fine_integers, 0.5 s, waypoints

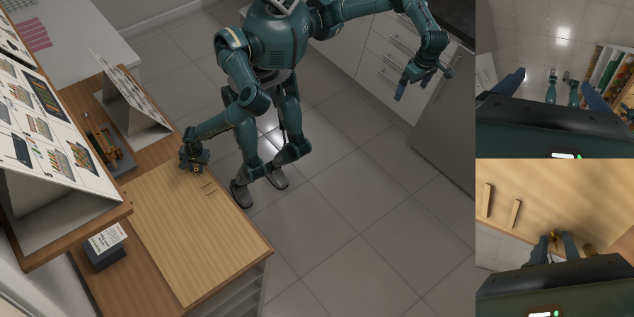R 221 -479 22, 0 0 -100, -68 -73 0, 30. L 540 209 391, 0 0 -100, 0 -100 0, 110. Base. Camera 1116 -825 1403, -50 30 -81, 51 86 1
22135,-47931,2210,-29239,11484,47,2993,53986,20950,39109,31416,-2,-1,11000,0,0,0

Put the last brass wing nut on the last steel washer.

22126,-47924,2417,-29237,11483,38,0,53987,20947,39107,31416,-3,-3,11000,-1,0,0
